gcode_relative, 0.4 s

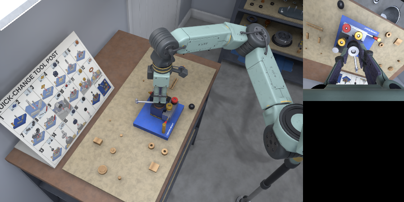R 670 16 152, 1 0 -100, -43 90 0, 29. Base. Camera 421 551 906, 28 -53 -80, -87 -48 1

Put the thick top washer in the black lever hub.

G91 G1 X0.0 Y0.0 Z-13.6 A0.0 B0.0 C0.0 S19.1
